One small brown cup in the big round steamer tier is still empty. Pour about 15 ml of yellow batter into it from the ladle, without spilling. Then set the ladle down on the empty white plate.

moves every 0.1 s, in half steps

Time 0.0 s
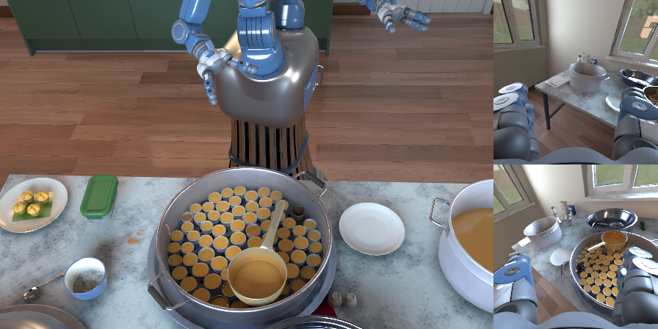C546 R480707529559529424419527448115t500428616i515570617m485570617e484628598 L622718611542507410411485457115t500572616i515429617m485429617e583646693

hold
E510499
E535498
E568496
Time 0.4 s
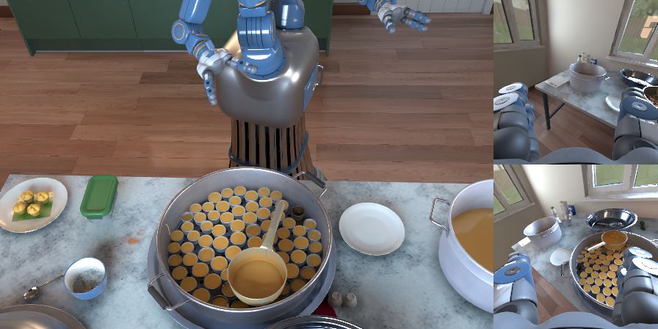C546 R480707529559529424419527448115t500428616i515570617m485570617e484628598 L622718611542507410411485457115t500572616i515429617m485429617e583646693

E598495
E614494
E612494
E592494
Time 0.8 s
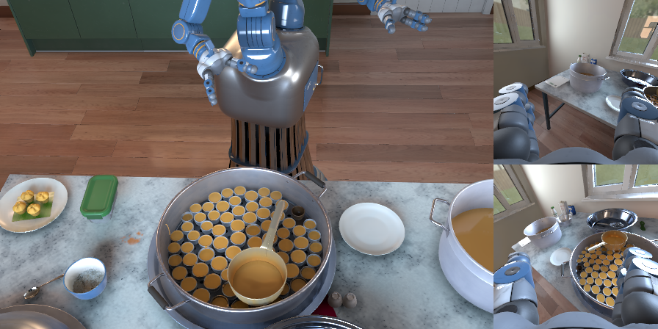C546 R480707529559529424419527448115t500428616i515570617m485570617e484628598 L622718611542507410411485457115t500572616i515429617m485429617e583646693

E557496
hold
hold
hold
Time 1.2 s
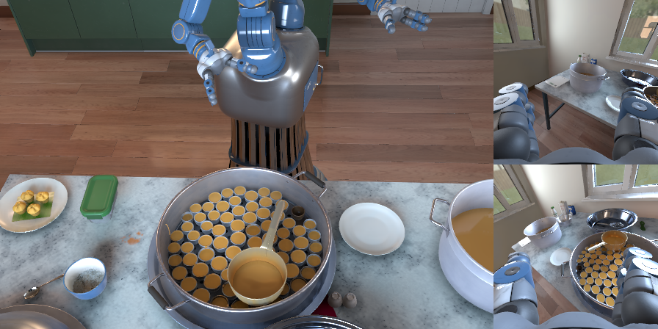C546 R480707529559529424419527448115t500428616i515570617m485570617e484628598 L622718611542507410411485457115t500572616i515429617m485429617e583646693

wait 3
R500498500 L500498500
R500492500e500492500 L500492500e500492500
R500480500e501478498 L500478500e500480500
R500464500e500466500 L500464500e500466500
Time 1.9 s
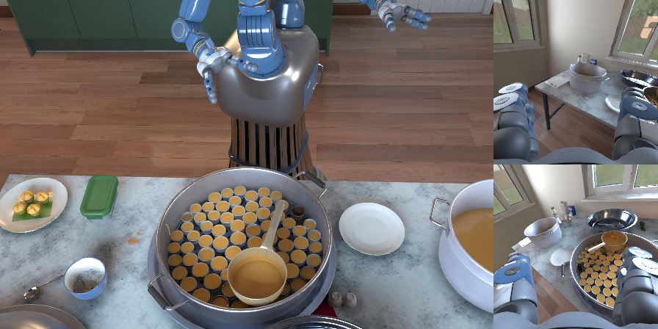C546 R480704529559529424419527448115t500428616i515570617m485570617e484626598 L623715611542507410411485457115t500572616i515429617m485429617e583643693

R498454499e501458507 L500454500e496456500
R497448501e503458514 L500448500e492452503
R499454502e502458510 L497454501e495456502
R500458500e500460500 L499460502e500460500
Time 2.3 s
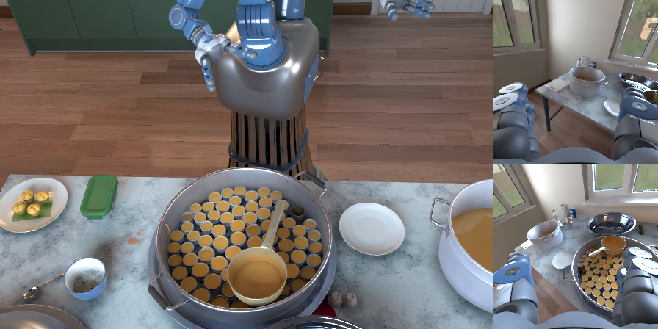C546 R480694529559529424419527447115t500428616i515570617m485570617e485617600 L622705611542507410411485457115t500572616i515429617m485429617e582634693

R500462500e500460496 L500462500e503462499
R500460500e500460500 L501460498e500460500
R500460500e500460500 L500460500e500460500
R500458500e500460500 L499458502e500460500
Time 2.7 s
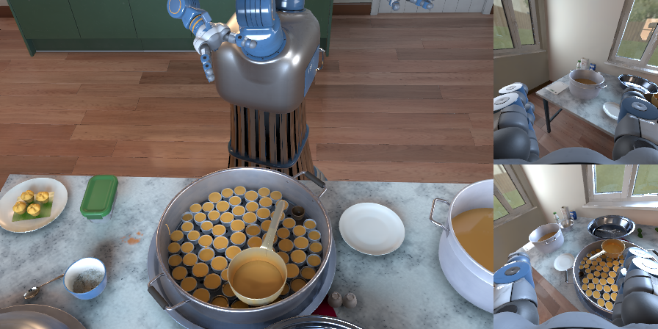C546 R480686529559529424419527448115t500428616i515570617m485570617e485608600 L623697610542507410411485457115t500572616i515429617m485429617e582625693

R500460500e499460497 L499460502e502460501
R500462500e498460495 L500462500e504462500
R500472500e494460482 L500470500e510466496
R500484500e496474483 L500484500e509480495
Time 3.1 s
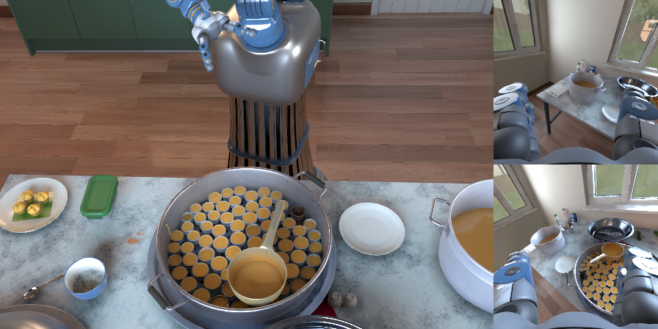C546 R480677529559529424419527448115t500428616i515570617m485570617e484599599 L623688611543507410411485457115t500572616i515429617m485429617e583616693

hold
hold
hold
hold
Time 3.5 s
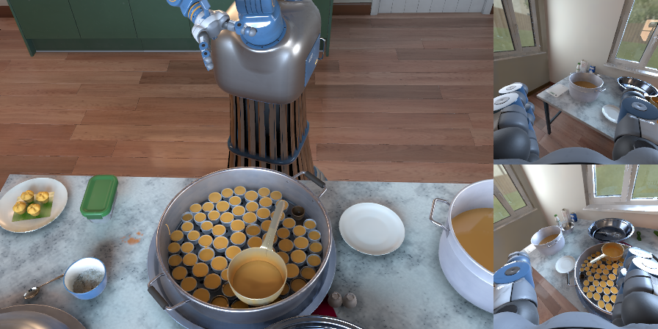C546 R480677529559529424419527448115t500428616i515570617m485570617e484598598 L623688611542507410411485457115t500572616i515429617m485429617e583616693

R498500499 L498498499
R500504496504500502500t500505500i500494500m500494500
R504510491507498503500t500511500i500488500m500488500
R506518485511498505500t500511500i500489500m500489500
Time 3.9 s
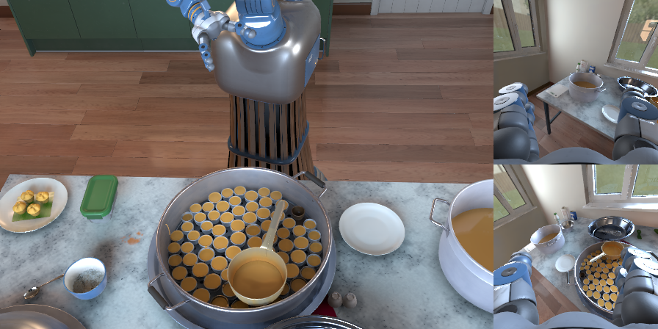C546 R480678528559532426419527448110t500433617i515565618m485565618e484598597 L622688611542507410411485457115t500572616i515429617m485429617e583616693

R509528478517496505500t500510499i500490499m500490499
R514540467523496507500t500510499i500490499m500490499
R517548459528496511500t500511500i500489500m500489500
R518554456531498515500t500511500i500488500m500488500
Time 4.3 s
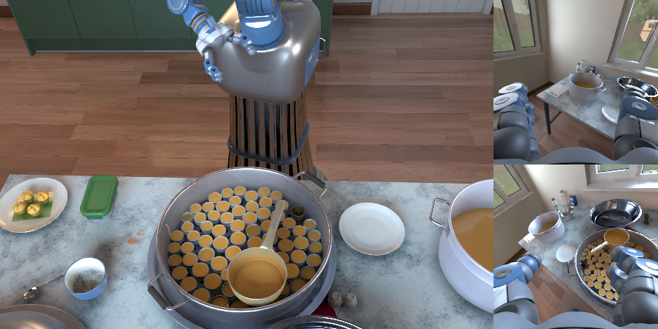C546 R483686521559547434419531450085t500445616i515553617m485553617e484599591 L622688611542507410411485457115t500572616i515429617m485429617e583616693

R519558454532500517500t500512500i500488500m500488500
R521560450531502519500t500511500i500488500m500488500
R521562448528504522500t500511500i500490500m500490500
R521564448524508525500t500505499i500495499m500495499
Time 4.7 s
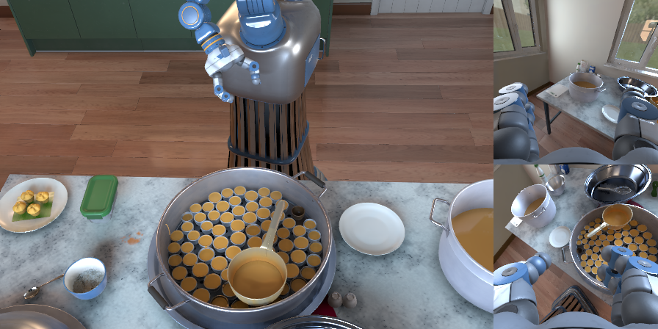C546 R488699510550569447414530458060t500458616i515540618m485540618e484601581 L622688611542507410411485457115t500572616i515429617m485429617e583616693

R522564446523510527500t500502500i500498500m500498500
R524564447521510528500t500502500i500498500m500498500
R525566445516512530500t500510498i500492499m500492499
R523570445510516532500t500502500i500498500m500498500
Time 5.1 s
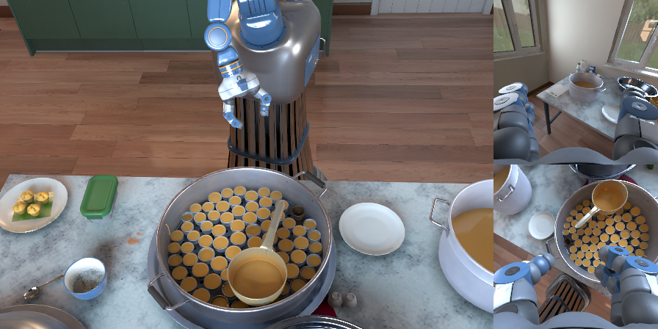C546 R492712500533583455407519467054t500461616i515537617m485537617e486606568 L622688611542507410411485457115t500572616i515429617m485429617e583616693

R523570445509516532500t500506499i500495499m500495499
R525570445504518532500t500498500i500501500m500501500
R526570443498518532500t500498500
R523570445494520530500
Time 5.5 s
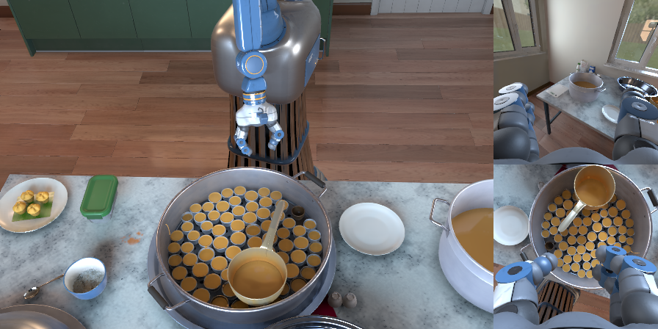C546 R499730486503590456402494481047t500464615i515534617m485534617e493615551 L622688611542507410411485457115t500572616i515429617m485429617e583616693

R523570445490520528500
R523570445485520526500
R523570445479522524500
R522566446475522520500
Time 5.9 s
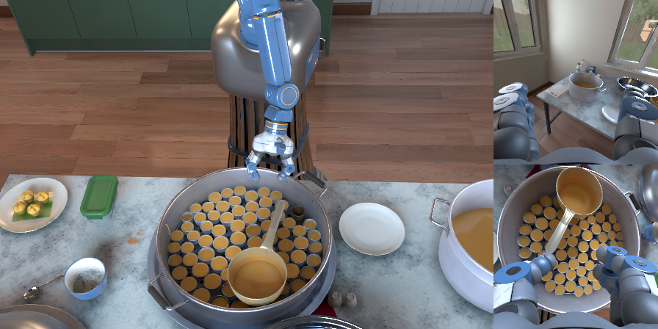C546 R504745474478583449403474499049t500463615i515535617m485535617e502632535 L622688611543507410411485457115t500572616i515429617m485429617e583616693

R521564450474520515500
R518558456474518511500
R515552463473518508500
R510542470476514505500
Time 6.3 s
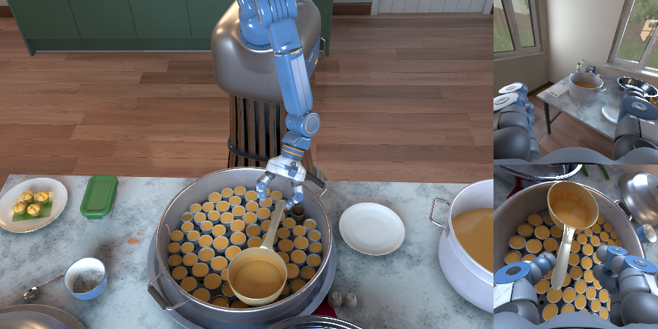C546 R509758464463569438407467519049t500463615i515535617m485535617e512651526 L622688611542507410411485457115t500572616i515429617m485429617e583616693

R508534475481510505500
R505522483486508503500
R502514490491506501500
hold
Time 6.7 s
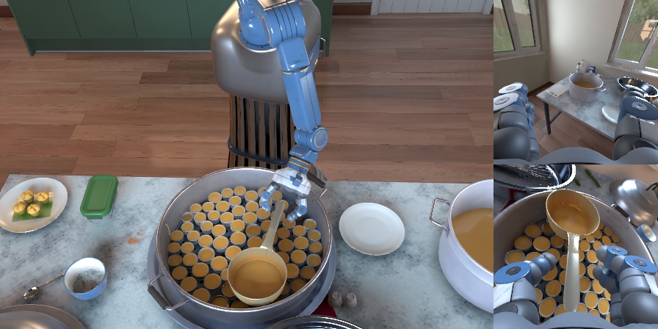C546 R510764459457561434410468528049t500463615i515535617m485535617e516660524 L623688611542507410411485457115t500572616i515429617m485429617e583616693

hold
hold
R500500500
Rt500502500i500498500m500498500
R499506497
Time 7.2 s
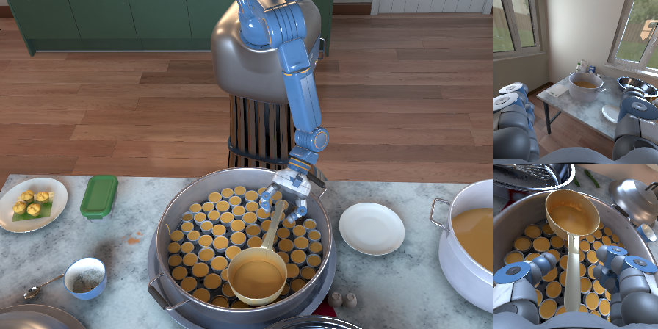C546 R510764459457561433410468528049t500463615i515535617m485535617e516661524 L623688611542507410411485457115t500572616i515429617m485429617e583616693

R496512494t500509498i500493499m500493499
R491522490t500501500i500499500m500499500
R487532484t500507499i500494499m500494499
R486536481499498502500t500498501i500502501m500502501
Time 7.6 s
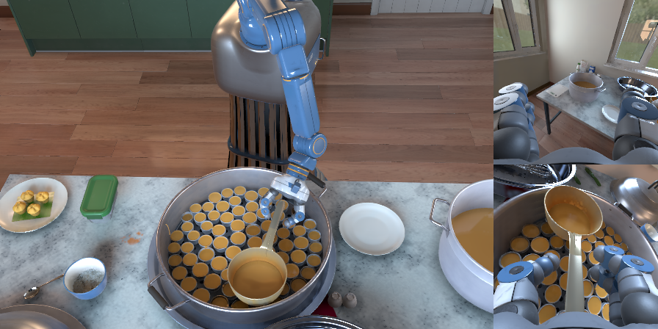C546 R509769457457561434410468528041t500468615i515531617m485531617e516666523 L622688611542507410411485457115t500572616i515429617m485429617e583616693

R487536484
R492526488
R495514491
R497506497
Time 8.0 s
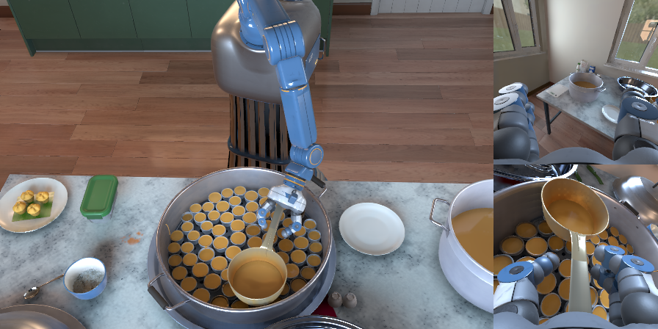C546 R507775454457561433410467528044t500466615i515533617m485532617e515672522 L622688611542507410411485457115t500572616i515429617m485429617e583616693

hold
hold
Rt500502500i500497500m500497500
Rt500508500i500491500m500491500
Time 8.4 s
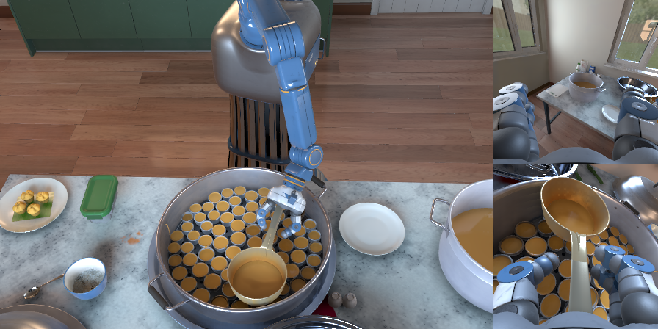C546 R507775454457561433410467528044t500466616i515533618m485533618e515672522 L622688611542507410411485457115t500572616i515429617m485429617e583616693

Rt500511500i500488500m500488500
Rt500511501i500488500m500488500
Rt500502499i500497499m500497499
Rt500509496i500491496m500491496
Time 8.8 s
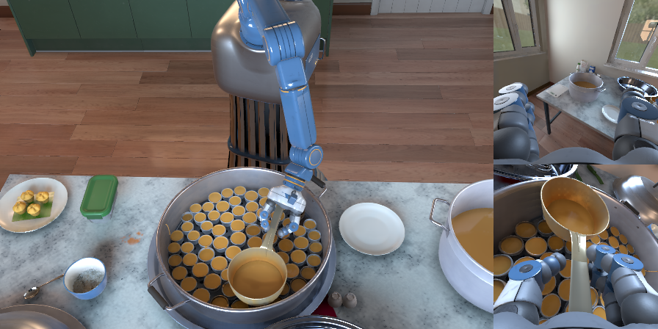C546 R507775454457561433410467528023t500476616i515522618m485522618e515672522 L622688611542507410411485457115t500572616i515429617m485429617e583616693

Rt500504500i500497500m500497500
Rt500508497i500493498m500493498
Rt500512493i500489495m500489495
Rt500499500i500501500m500501500
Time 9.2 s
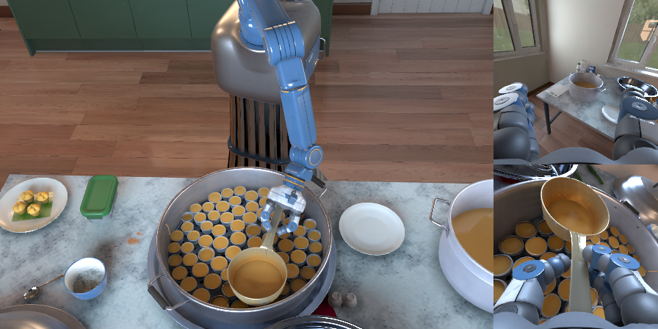C546 R507775454457561433410467528010t500484613i515516615m485516615e515672522 L622688611542507410411485457115t500572616i515429617m485429617e583616693

Rt500502499i500498499m500498499
Rt500504499i499497499m500498499
Rt500506497i499495498m500495498
Rt500504499i499497499m500497499
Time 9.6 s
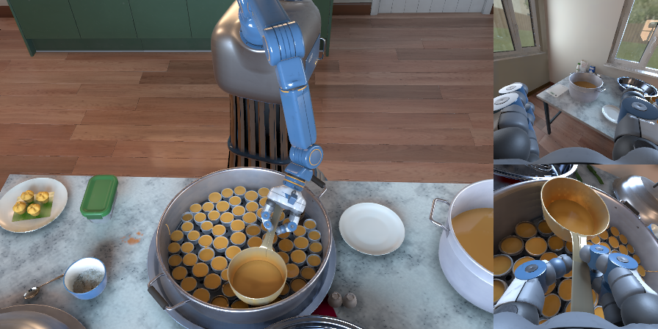C546 R507775454457561433410467528006t500485612i516513614m485514614e515672522 L622688611542507410411485457115t500572616i515429617m485429617e583616693

Rt500501500i499499500m500499500
Rt500502499
Rt500508495i499494497m501494497
Rt500514490i499490493m501489493
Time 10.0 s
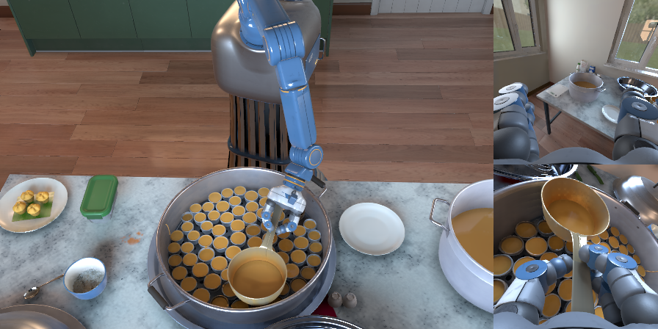C546 R507775454458561433410467528005t500486613i516513614m484513615e515672522 L623688611542507410411485457115t500572616i515429617m485429617e583616693

hold
R500498500497502501500i497492495m501490494
R498492499497502503500i497494497m501491495
R498488499494500504500
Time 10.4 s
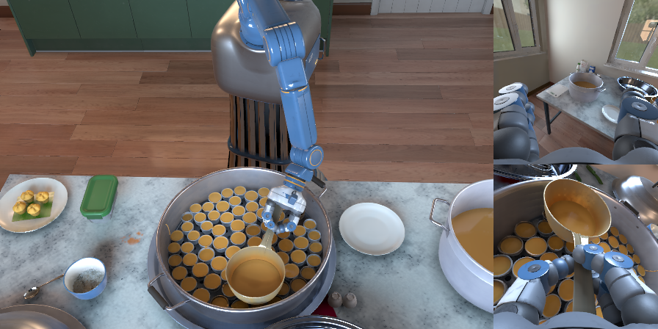C546 R507775454457560433410467528000t500489611i517505610m483510613e516673522 L622688611542507410411485457115t500572616i515429617m485429617e583616693

R498484499493500506500t500511492m502491495
R501478498494500508500
R501476498497500507500t500512492i499499500
R500476500497500507500t500512491m504490494
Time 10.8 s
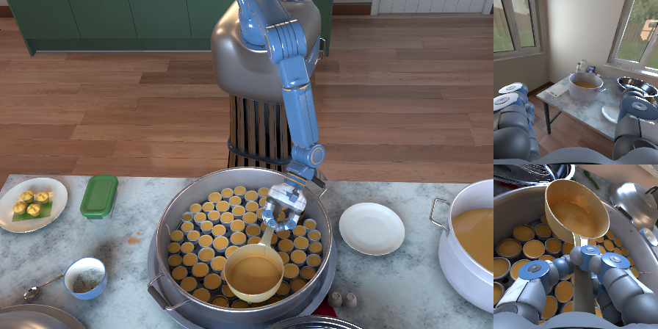C546 R507772454455558432411464528000t500489612i516503609m481510613e517671522 L623688610542507410411485457115t500572616i515429617m485429617e583616693

R500484500i499499500
R500492500494500504500t500512491m504489494
Ri499498499
Rm504489493
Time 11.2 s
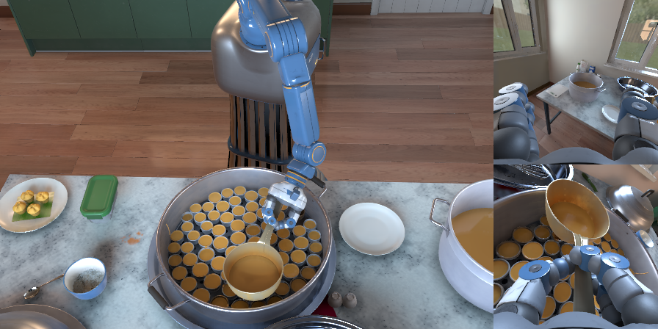C546 R507770454454557432412462529000t500489612i516502609m481510614e517670522 L622688610542507410411485457115t500572616i515429617m485429617e583616693

R499496502495500502500m504488493
R498494504495498502500t500513491i499499500
R497492507497496503500
R492488514497492503500t500513490m505488492
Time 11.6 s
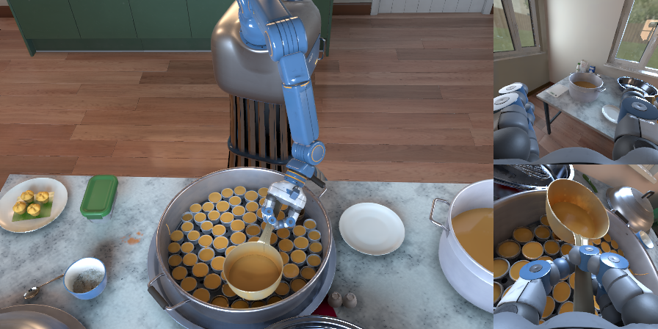C546 R507770454454557431412462527000t500490612i516501609m480510614e517669522 L622688610542507410411485457115t500572616i515429617m485429617e583616693

R490484520497488503500m506487491
R487478525498484504500i499499499
R483476532500482504500
R481478531500476504500
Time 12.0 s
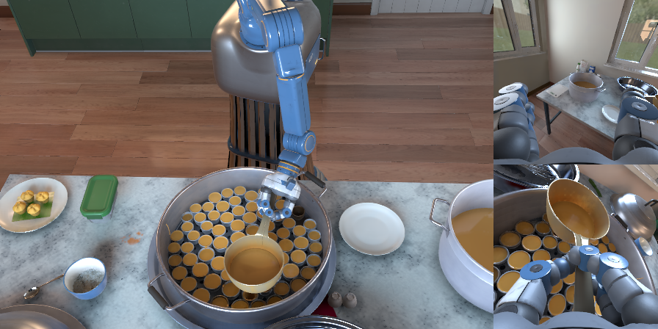C546 R504766459462557428410460516000t500490612i516501609m480510614e514662523 L623688610542507410411485457115t500572616i515429617m485429617e583616693

R480480527498472504500
R479486519498470506500
R477492514496470505500
R480494511497470503500i498500501
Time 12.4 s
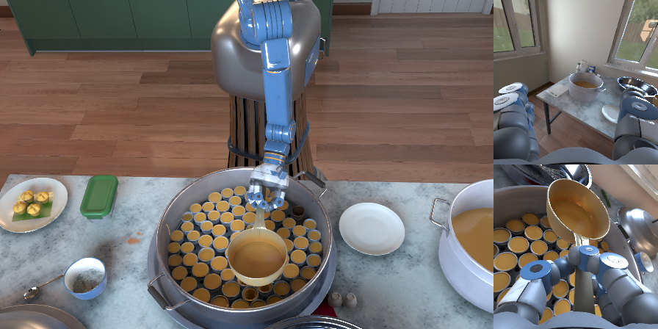C546 R499764464477558422409458495000t500490612i516501609m480510614e507657523 L622688610542507410411485457115t500572616i515429617m485429617e583616693

R481492509497470503500
R478494511496468505500
R478494511497468503500
R480494511497468503500e447494502
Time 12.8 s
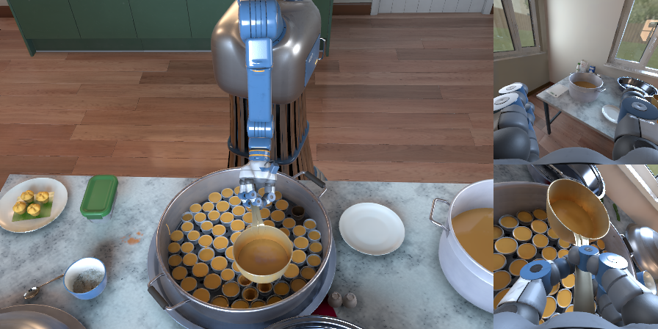C546 R495763466495559419414456474000t500490612i516501609m480510614e499655524 L622688610542507410411485457115t500572616i515429617m485429617e583616693

R480494511497468503500e449498503
R478494511497470503500e457498504
R479494509495470502500i498500500m507487491e460500503
R481494509496468500500e457504504
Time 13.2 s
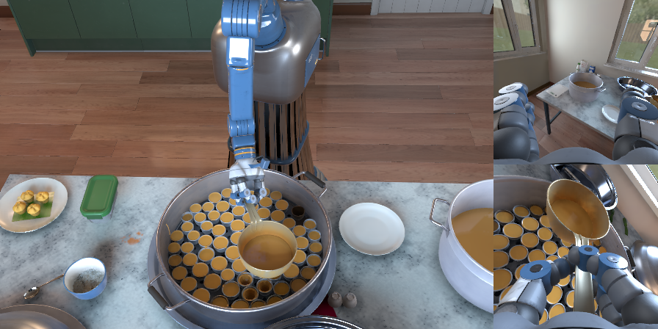C546 R490762468512559420424454455000t500490612i516501609m480510614e489654524 L622688610542507410411485457115t500572616i515429617m485429617e583616693

R481494509497468501500e461502505
R478494511497468501500e465502505
R478494511497468501500
R480496511497468501500
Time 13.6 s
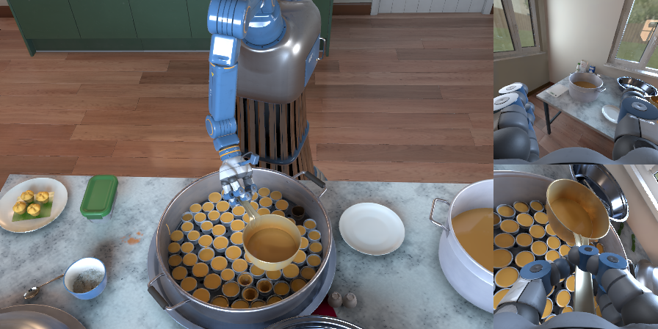C546 R486762470529560426438453437000t500490612i516501609m480510614e482654526 L622688610542507410411485457115t500572616i515429617m485429617e583616692

R480494511497470501500
R480494511496470500500
R478494511496468500500
R478494511497468501500
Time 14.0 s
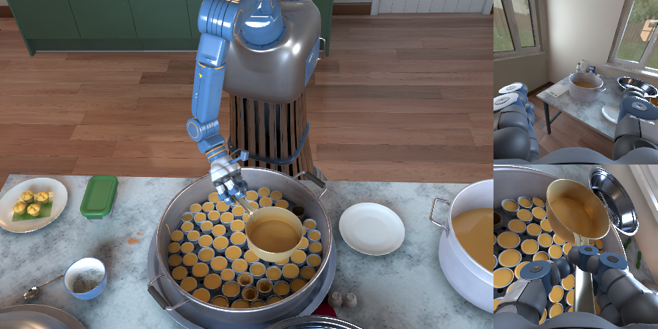C546 R482761472542561433453452426000t500490612i516501609m481510614e476655526 L622688611542507410411485457115t500572616i515429617m485429617e583616692

R479492509498470499500
R481494509498470499500t499513490i497501501m508487492
R478496511498468499500
R480494511499468497500
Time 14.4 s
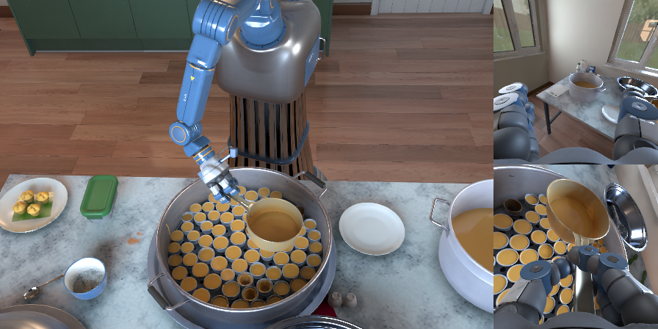C546 R477761474557563448476452416000t500490612i516501609m481510614e473658527 L622688611542507410411485457115t500572616i515429617m485429617e583616693

R478494511498470499500t499513489m508486490
R481494509498470499500
R479494509498470499500
R481494509499470497500
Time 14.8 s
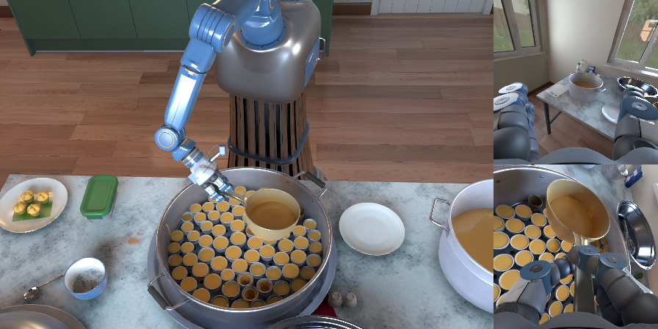C546 R472760476566565463497452412000t500490612i516501609m481510614e471662526 L622688611542507410411485457115t500572616i515429617m485429617e583616693

R484496513500472500500
R501494518496478505500
R521494524490486509500
R531494524489494511500
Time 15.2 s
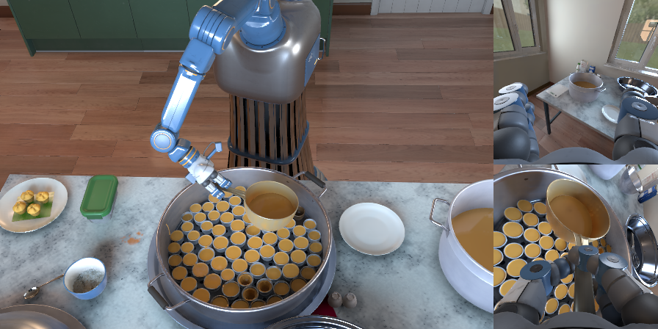C546 R472760479568568472515451414000t500490612i516501609m481510614e472662526 L622688610542507410411485457115t500572616i515429617m485429617e583616692

R528496520492498508500
R520496515494500504500
R513496510496500500500
R506496507498500499500
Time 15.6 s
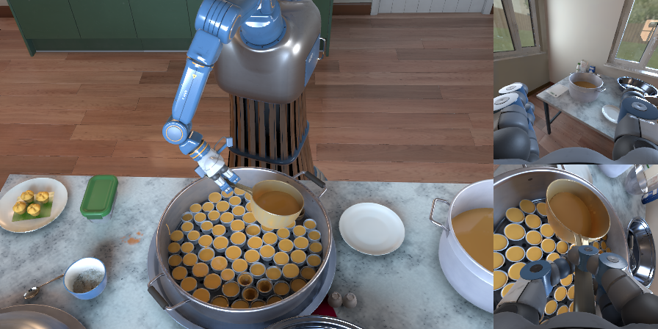C546 R477760483563571470519448416000t500490612i516501609m482510614e476656526 L622688610542507410411485457115t500572616i515429617m485429617e583616692

hold
hold
hold
R502496501
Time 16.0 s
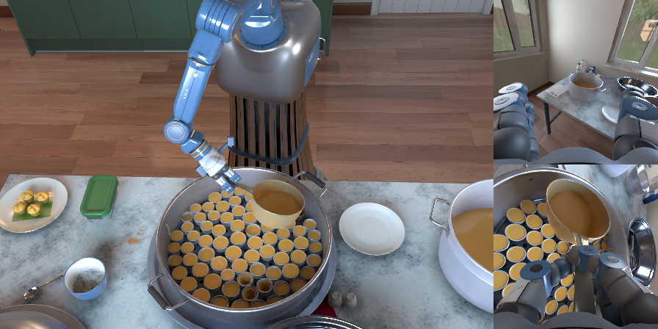C546 R478760483562572470519448416000t500490612i516501609m482510614e476655527 L622688611542507410411485457115t500572616i515429617m485429617e583616692

R504494502497500497500
R507492505495500502500
R508490506493500506500
R511488509492500510500t499514489i497502502m507485490
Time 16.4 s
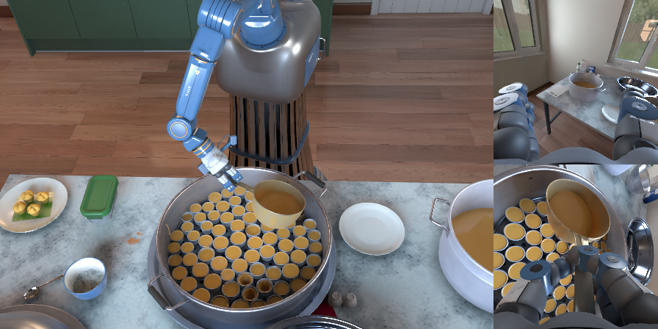C546 R479759484559574468521447418000t500490612i517501609m482510614e478653527 L622688610542507410411485457115t500572616i515429617m485429617e583616692

R513486510489500511500
R516484509488500512500
R516486509488500512500
R514488508490500509500
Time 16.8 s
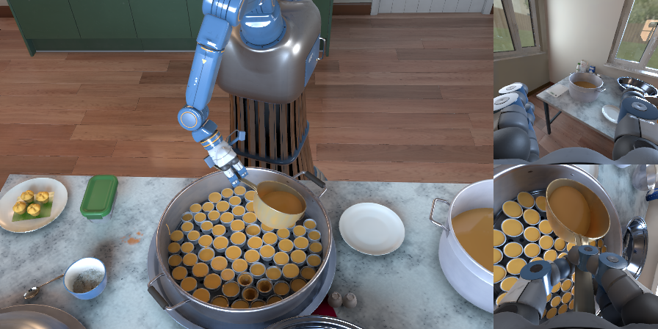C546 R482756485550577462528444422000t500490612i517501609m482510614e481645529 L622688611543507410411485457115t500572616i515429617m485429617e583616692

R510490506493500506500e504478510
R507490505494498504500e501484509
R503494503e500490504
R501496503498500499500e499496502
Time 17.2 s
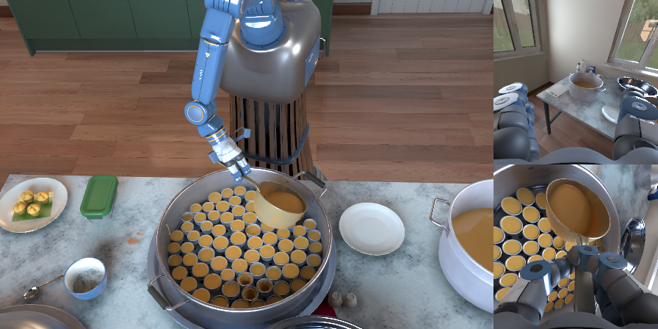C546 R484755486546579459532442425000t500490612i517500609m482510614e482642531 L622688611542507410411485457115t500572616i515429617m485429617e583616693

Re499498502
hold
hold
hold
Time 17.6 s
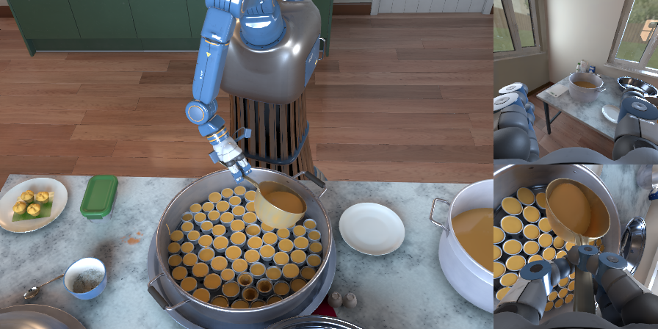C546 R484755486545579459532443425000t500490612i517500609m482510614e483642531 L622688611542507410411485457115t500572616i515429617m485429617e583616693

hold
hold
hold
Rt499514489i496503503m506485489
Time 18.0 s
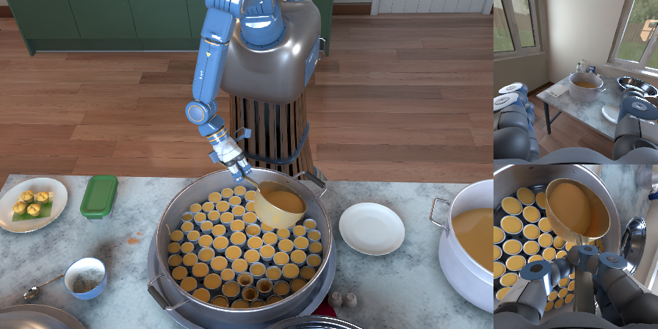C546 R484755486545579459532443424000t500490612i517500609m482510614e483642531 L622688610542507410411485457115t500572616i515429617m485429617e583616693

R499494502497500497500
R501490503496502500500
R504486506494504504500
R506488507494504504500
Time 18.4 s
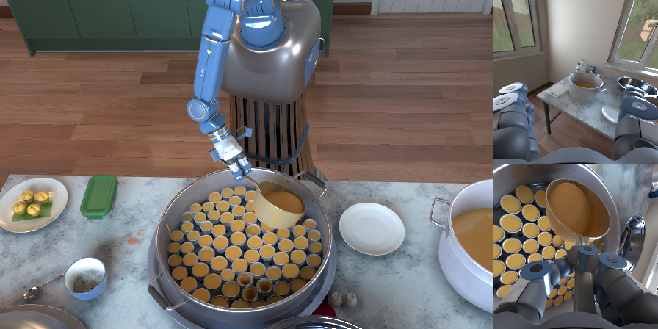C546 R485754487543580457532442425000t500490612i517500609m482510614e483640532 L622688610542507410411485457115t500572616i515429617m485429617e583616693

R506492507497502503500
R504494506497500501500
R503494503496500500500
R501494503496500500500
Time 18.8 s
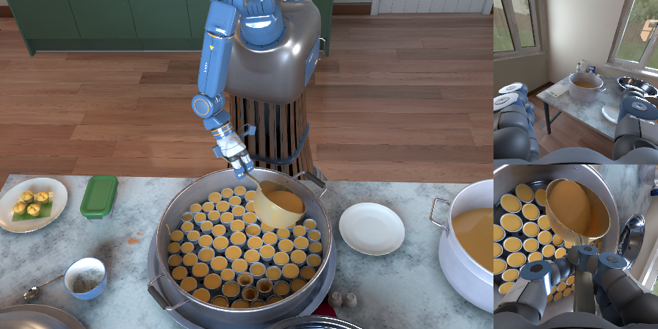C546 R486753488539580455534442426000t500490612i517500609m482510614e485638533 L622688610542507410411485457115t500572616i515429617m485429617e583616693

R503494503
R503496503498500499500
hold
hold
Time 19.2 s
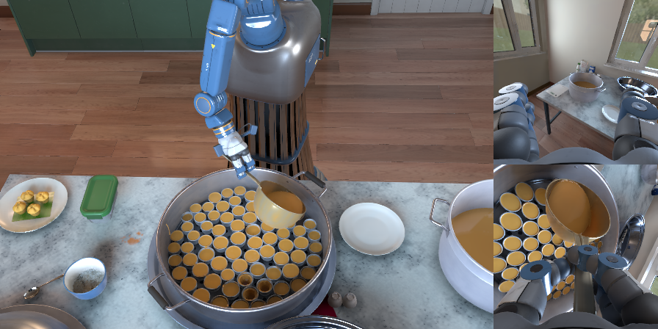C546 R486753488538580454535442427000t500490612i517500609m482510614e485637533 L622688611542507410411485457115t500572616i515429617m485429617e583616693

hold
hold
hold
hold
